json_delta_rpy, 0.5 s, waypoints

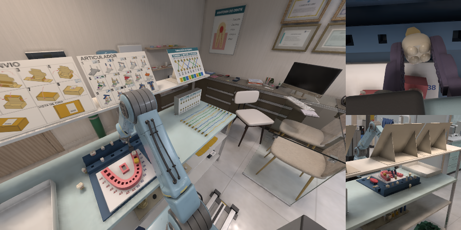R 636 -14 106, 45 3 -89, 13 -99 3, 28. Base. Camera 5 124 697, 61 -57 -56, -68 -73 0

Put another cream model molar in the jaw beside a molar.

{"arm": {"position": {"x": -24.6, "y": -4.4, "z": 5.0}, "rotation": {"roll": 14.6, "pitch": 11.1, "yaw": -35.0}, "grip": 0.00}, "base": {"forward": 0.1, "left": 0.6, "turn_left": 0.0}}
